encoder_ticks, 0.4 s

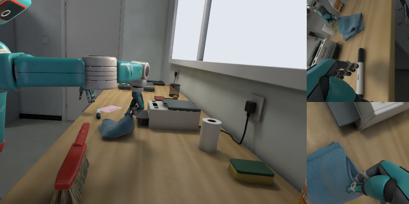R joints 100 43 -94 65 94 -91 60, 407 -203 81, -49 37 -79, 63 -48 -62, 0, tips 9 26 83, 10 39 84, 4 30 42, -7 28 37, -14 27 34. L joints 85 32 -73 52 111 -79 -69, 440 125 63, 0 0 -100, -9 100 0, 63, tips 10 8 81, 14 -68 82, 3 -70 83, -9 -70 81, -18 -67 68. Torso joints 325. Camera -61 -677 287, 77 60 -22, 63 -77 9
3188,2532,975,2790,3121,1018,2727,0,9,26,83,10,39,84,4,30,42,-7,28,37,-14,27,34,3019,2411,1213,2639,3307,1154,1261,63,10,8,81,14,-68,82,3,-70,83,-9,-70,81,-18,-67,68,325

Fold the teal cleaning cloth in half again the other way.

3160,2530,973,2795,3111,1045,2733,0,12,50,74,15,17,74,4,30,42,-7,28,37,-14,27,34,3019,2411,1213,2639,3307,1154,1261,63,10,7,81,14,-70,82,3,-70,83,-8,-70,80,-18,-67,68,325
